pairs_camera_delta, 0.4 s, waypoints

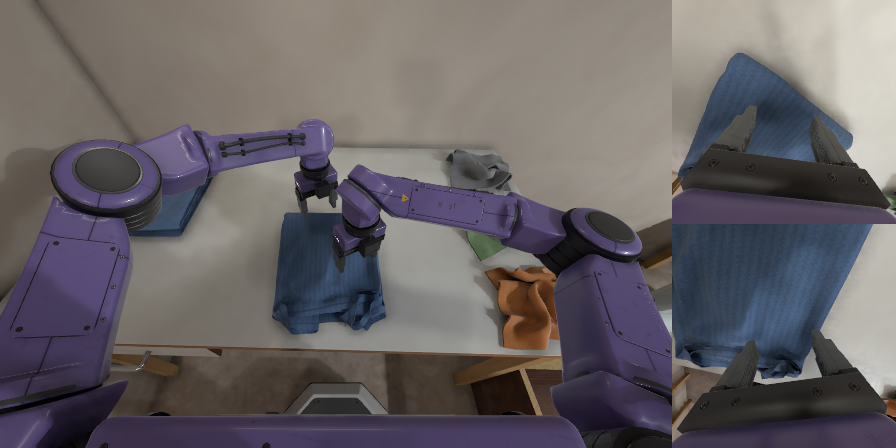R 46 78 575, 0 62 78, 89 -35 28, 74. L -48 -46 684, 0 62 79, 89 -36 28, 74. Base. Head 0 52. Camera 1387, 0 -62 -78

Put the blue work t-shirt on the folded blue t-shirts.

R: position x=+42 y=-45 z=+27 rotation rx=-0.2 ry=-12.2 rz=-16.0 grip=-6 | L: position x=-30 y=-10 z=+1 rotation rx=+0.0 ry=-12.7 rz=-16.1 grip=-6 | base forward=+0 left=+0 turn_left=+0.0 | head pan=+0.1 tilt=+0.0
